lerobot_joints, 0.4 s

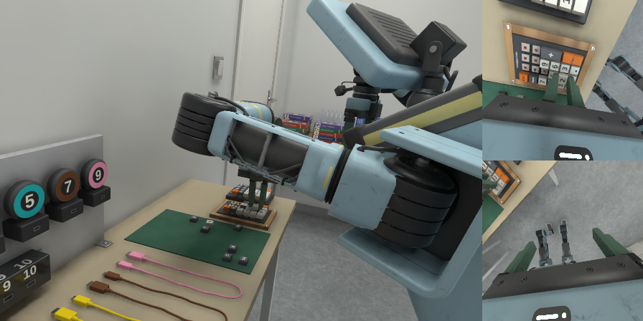R joints 152 43 -81 129 -55 98 -90, 330 -156 233, 0 0 -100, 0 -100 0, 110. L joints 133 20 -101 99 -82 81 13, 490 44 46, 0 0 -100, -91 -42 0, 17. Torso joints 319. Base. Camera -35 717 398, 64 -72 -27, -73 -68 10
{"right_j1.pos": 152.3, "right_j2.pos": 43.1, "right_j3.pos": -81.3, "right_j4.pos": 128.9, "right_j5.pos": -54.9, "right_j6.pos": 97.8, "right_j7.pos": -90.0, "right_grip.pos": 100, "left_j1.pos": 132.6, "left_j2.pos": 19.5, "left_j3.pos": -100.9, "left_j4.pos": 99.2, "left_j5.pos": -82.4, "left_j6.pos": 81.1, "left_j7.pos": 13.4, "left_grip.pos": 15, "t1.pos": 319.0, "forward.pos": 0.0, "left.pos": 0.0, "turn_left.pos": 0.0}

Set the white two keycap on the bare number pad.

{"right_j1.pos": 152.3, "right_j2.pos": 43.1, "right_j3.pos": -81.3, "right_j4.pos": 128.9, "right_j5.pos": -54.9, "right_j6.pos": 97.8, "right_j7.pos": -90.0, "right_grip.pos": 100, "left_j1.pos": 131.9, "left_j2.pos": 19.4, "left_j3.pos": -101.3, "left_j4.pos": 99.2, "left_j5.pos": -83.0, "left_j6.pos": 80.6, "left_j7.pos": 13.5, "left_grip.pos": 0, "t1.pos": 319.0, "forward.pos": 0.0, "left.pos": 0.0, "turn_left.pos": 0.0}
